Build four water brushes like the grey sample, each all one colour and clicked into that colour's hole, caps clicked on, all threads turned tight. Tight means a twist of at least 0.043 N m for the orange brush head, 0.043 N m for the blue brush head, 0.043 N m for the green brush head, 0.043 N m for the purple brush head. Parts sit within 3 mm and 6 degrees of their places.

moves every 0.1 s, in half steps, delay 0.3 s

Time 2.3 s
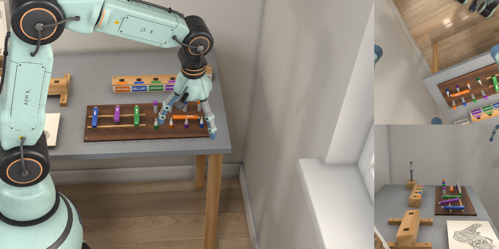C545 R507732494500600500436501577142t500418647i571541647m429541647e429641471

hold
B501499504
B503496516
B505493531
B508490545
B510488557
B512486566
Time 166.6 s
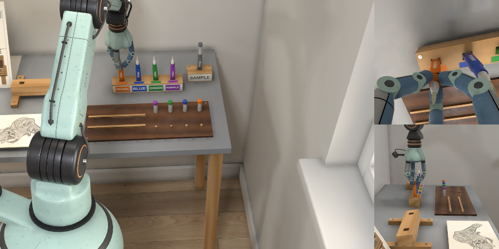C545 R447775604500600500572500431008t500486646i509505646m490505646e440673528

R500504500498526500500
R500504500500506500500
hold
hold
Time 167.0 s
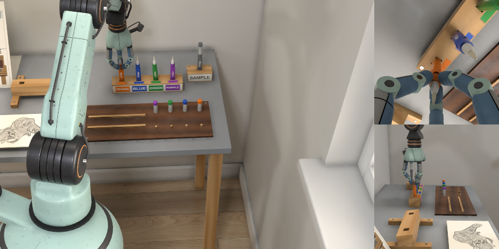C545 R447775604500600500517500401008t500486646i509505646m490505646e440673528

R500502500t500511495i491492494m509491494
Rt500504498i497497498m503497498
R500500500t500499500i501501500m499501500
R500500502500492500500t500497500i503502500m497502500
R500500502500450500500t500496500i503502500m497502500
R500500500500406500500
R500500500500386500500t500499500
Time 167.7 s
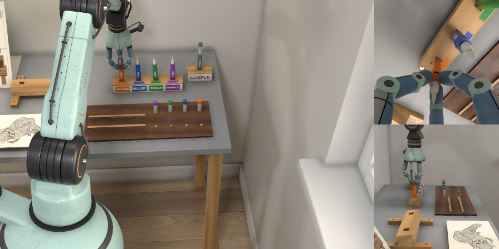C545 R447775604500600500516500401011t500485647i510506646m489506646e440672528

R500500500500382500500i503501500m498501500
R500500500500382500500
R500500500502382500500
R500502500502382502500i501501500
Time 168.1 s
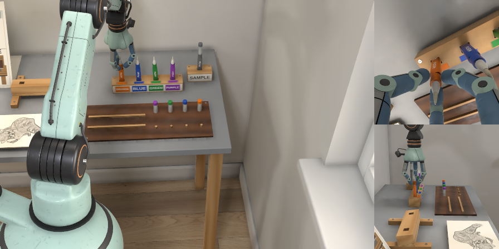C545 R447775604500600500568500426017t500481647i513508646m486508646e440673528

R500500500500384500500m499501500
R500500500500382500500
R500500500500382500500
R502502500500382500500
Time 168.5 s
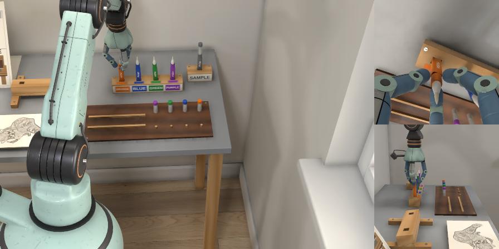C545 R447775604500600500600500506020t500482647i515509646m485509646e440673528

R500500500500382500500
R500500500500382502500
R500500500500382502500
R500500500500382500500
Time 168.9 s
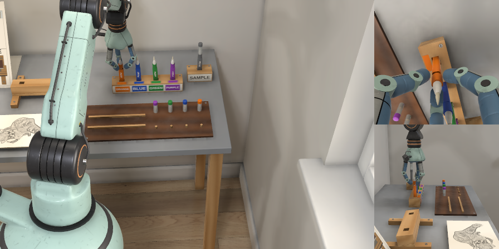C545 R447775604500600500558500582021t500482647i516509646m484509646e440673528

R500500500502382500500
R500500500502382500500
R500500500500382500500
R500500500500382500500
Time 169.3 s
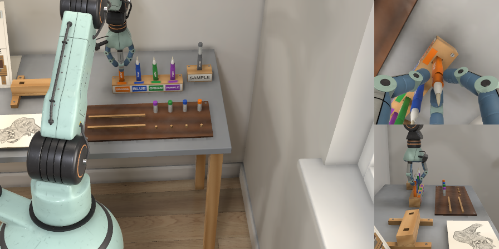C545 R447775604500600499472500596021t500482647i516509646m484509646e440673528

R500502500500382500500
R500500500502382500500
R500500500502382500500
R500500500500384500500
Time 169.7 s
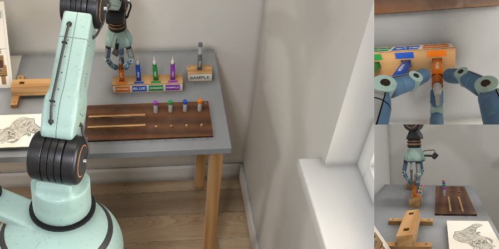C545 R447775604500600500408500539021t500482647i516509646m484509646e440673528

R500502500500382500500
R500500500500380500500
R500500500502390500500
R500500500502432500500
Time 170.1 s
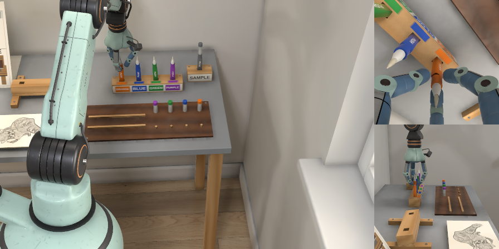C545 R447775604500600500412500453021t500482647i516509646m484509646e440673528

R500500498500476500500
hold
R500500500
Rt500505500i496498500m503498500
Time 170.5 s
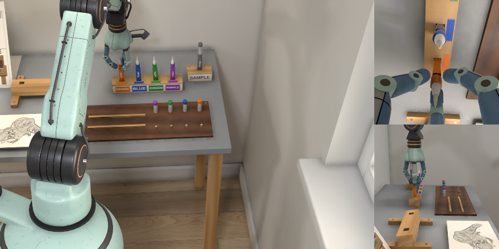C545 R447776604500600500466500406021t500482647i516509646m484509646e440673528

hold
Rt500505500i496497500
Rt500505500i496497500m503498500
Rt500500499i496497500m503498500
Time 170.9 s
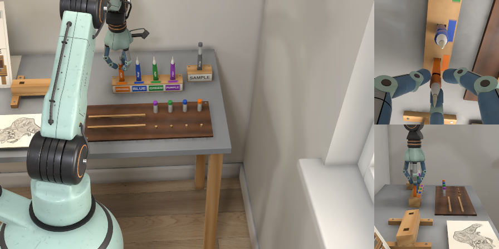C545 R447775604500600500468500405017t500484647i514509647m485509646e440673528

Rt500499500i498499500m499500500
Rt500506497i494497496m506497497
Rt500512495i489494492m511493493
R500500500500508500500t500513494i487492491m514492492
R500500500500550500500t500509496i490494494m511493494
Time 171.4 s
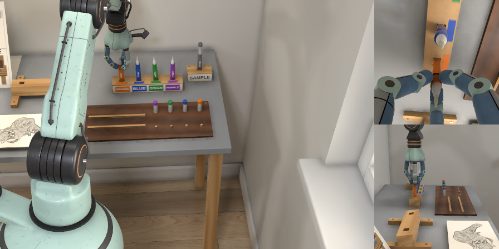C545 R447775604500600500468500405013t500485647i511506647m487508647e440673528

R500502500500594500500
R500502500500612500500t500509496i489495494m511492493
R500500500498618500500t500510495i487494493m513491492
R500500502498618500500t500512494i485493491m515490491
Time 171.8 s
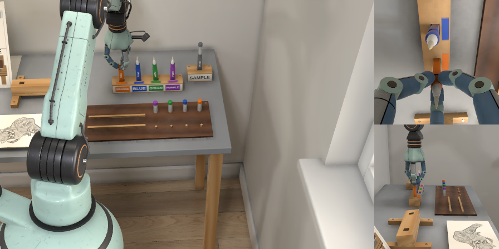C545 R447776604500600500445500417009t500488646i510505646m488508646e440673528

R500500502500618500500
R500500500500620500500m515489491
R500500500498620500500
R500500502498618500500
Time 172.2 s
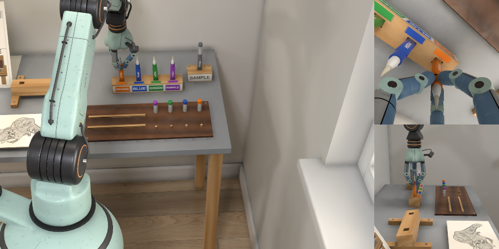C545 R447776604500600500401500490009t500489646i510505646m488508646e440673528

R500500502500616500500
R500500500500618500500
R500500500500620500500
R500500500498618500500
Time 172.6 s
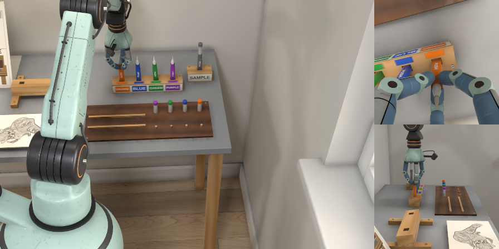C545 R447776604500600500430500571008t500489646i510505646m488508646e440673528

R502500500498618500500i484494491m514489490
R502500502500618500500
R500500500500618500500
R500500500500618500500
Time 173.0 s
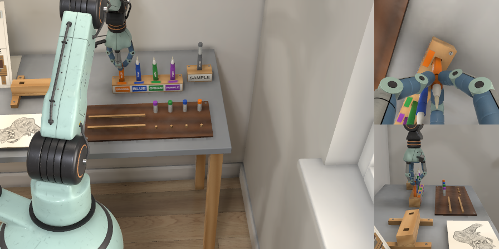C545 R447776604500600499512501599009t500489646i510505646m488508646e440673528

R500500500500618500500
R500500500500618500500
R500500500498620500500
R500500500498618500500
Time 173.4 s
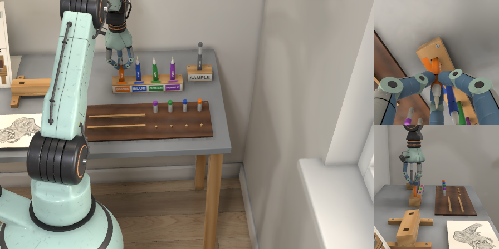C545 R447776604500600500585500553008t500489646i510505646m488508646e440673528

R500500500500618498500
R500500500500618498500
R500500500500618500500
R500500500500618500500
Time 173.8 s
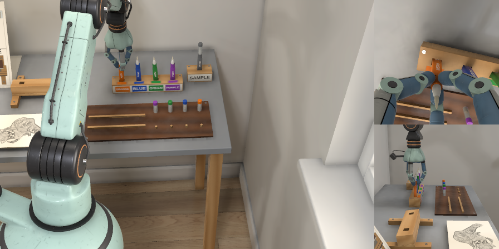C545 R447776605499600500594500467008t500489646i510505646m488508646e440673528

R500498500498610500500
R498498500498570500500i484495491m514488490
hold
hold
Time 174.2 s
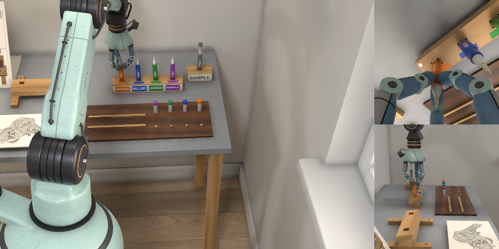C545 R447776604500600500535500406009t500489646i510505646m488508646e440673528

hold
hold
hold
hold
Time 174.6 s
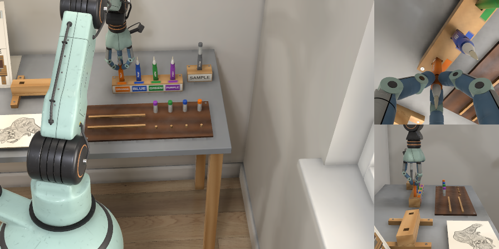C545 R447776604500600500515500401009t500489646i509506646m488507646e440673528

hold
R500496500t500506497i492497496m508494495
Rt500499500i499500500m501500500
R500496500t500498500i502501500m498501500
R500494500502492500500t500496500i504502500m497502500
R500496500502452500500m497501499
R500500500500408500500
R500502500500386500500t500497500i502501500m499500500
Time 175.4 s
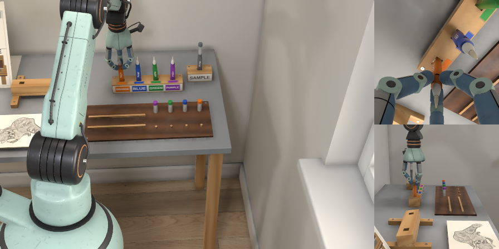C545 R447775605500600500516500401013t500487646i511507646m486508647e440673528

R500502500500382500500i502501500m501500500
R500500500500380500500m501500501
R500500500500382500500
R500500500502380500500
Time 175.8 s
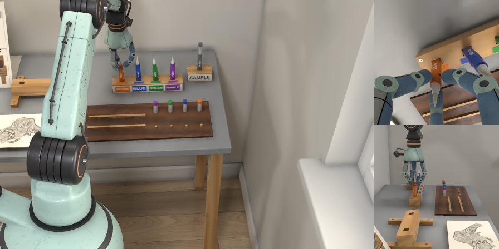C545 R447775605500600500575500434019t500483646i514508646m484509646e440673528

R500500500502382502500
R500500500500382500500i501500500
R500502500500382500500
R500500500500382500500
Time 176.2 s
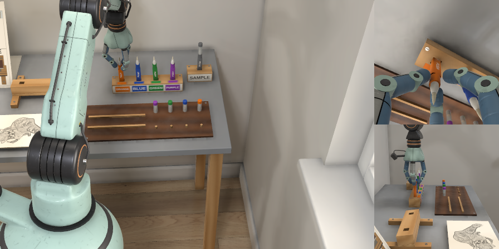C545 R447775605500600500599500517020t500482646i515509646m484509647e440673528

R500500500500382500500
R500500500500382500500
R500500500500380500500
R500500500500382500500
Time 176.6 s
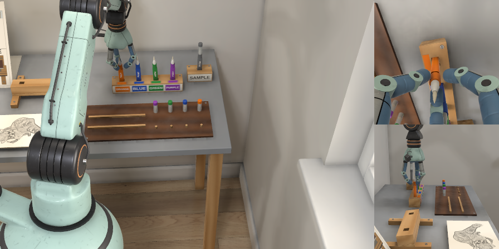C545 R447775605500600500549500587020t500482646i516509646m484509647e440673528

R500500500500382500500
R500500500500382500500
R500500500500382502500
R500500500500382502500
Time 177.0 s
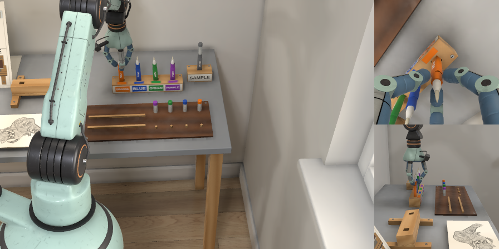C545 R447775605500600500462500593020t500482646i516509646m484509647e440673528

R500500500502382500500
R500500500502382500500
R500500500500382500500
R500502500500382500500
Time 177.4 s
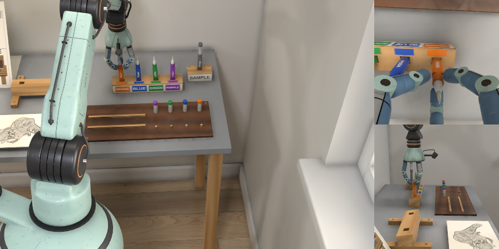C545 R447775605500600500404500529020t500482646i516509646m484509647e440673528

R500502500502382500500
R500500500502380500500
R500498500500390500500
R500500500500432500500
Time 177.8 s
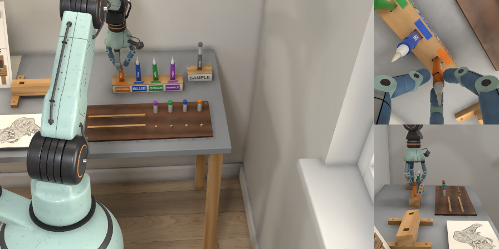C545 R447775605500600500417500444020t500482646i516509646m484509647e440673528

hold
R500500500500496500500
hold
hold
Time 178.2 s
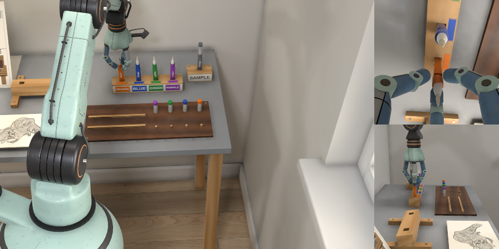C545 R447775605500600500467500406020t500482646i516509646m484509647e440673528

hold
hold
hold
R500502500
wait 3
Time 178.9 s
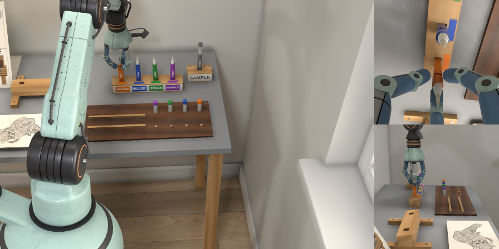C545 R447775605500600500467500405020t500482646i516509646m484509647e440673528

Rt500504500i497498500m504497500
hold
Rt500504500i497498500m505497500
Rt500504500i496498500m501500499
Rt500504500m500500499
Rt500504500i500501500
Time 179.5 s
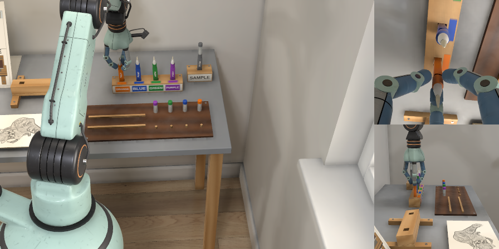C545 R447776605500600500467500405016t500485646i514508646m486508647e440673528

Rt500502499i496498498m506497498
Rt500506496i490494494m513493494
Rt500511493i484490490m518490490
Rt500507496i488493494m512494494
R502500500500526500500
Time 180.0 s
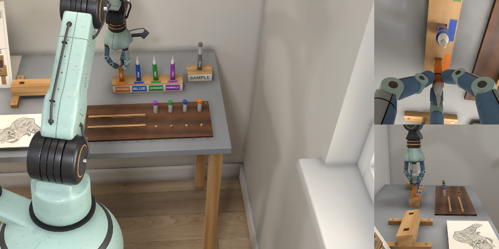C545 R447776605500600500467500405012t500488647i513508647m487507647e440673528

R502500500500574500500i488494494
R500500500500606500500
R500500500500618500500t500508496i486493492m512494493
R500500500500618500500t500510495i485492491m514493492
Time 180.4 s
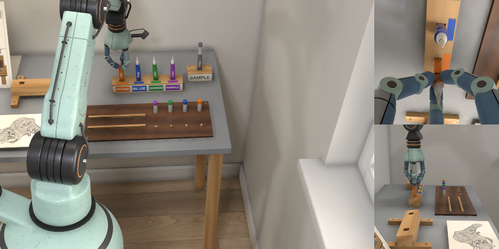C545 R447776605500600500460500408009t500489646i512507646m489506646e440673528

R500502500498618500500t500511494i483491490m515492491
R500500500498618500500i483492490
R500500500498618500500
R500500500500618500500
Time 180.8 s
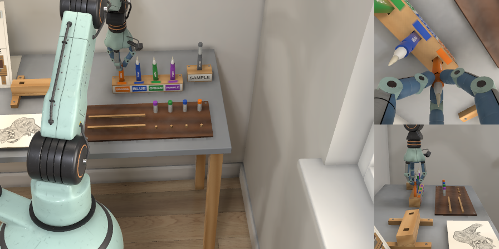C545 R447776605500600501405500469009t500489646i513506646m490506646e440673528

R500500500500620500500
R500500500498618500500
R500500500498618500500
R500500500500618500500
